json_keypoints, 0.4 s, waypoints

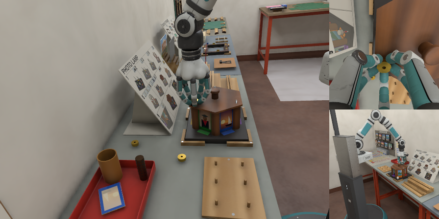R 439 -310 135, 0 0 -100, -38 93 0, 20, tips 0 -18 146, 18 -6 146, 11 14 146, -11 14 146, -18 -5 146. Base. Camera 608 387 502, -8 -87 -48, -98 15 -12
{"arm": {"points": [439.7, -310.0, 254.6, 446.8, -328.7, 134.6, 431.8, -291.9, 134.6], "thumb": [0.0, -18.1, 146.0], "index": [17.9, -5.8, 146.4], "middle": [10.9, 13.8, 146.3], "ring": [-10.6, 14.4, 146.3], "little": [-17.5, -4.7, 146.0]}, "base": [0.0, 0.0, 0.000]}

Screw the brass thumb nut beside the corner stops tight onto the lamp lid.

{"arm": {"points": [439.5, -310.8, 254.7, 433.4, -321.4, 134.7, 444.5, -299.4, 134.7], "thumb": [0.0, -6.0, 139.1], "index": [0.0, 0.0, 135.9], "middle": [0.0, -0.2, 136.0], "ring": [0.7, -0.1, 135.9], "little": [-0.5, -1.0, 136.0]}}
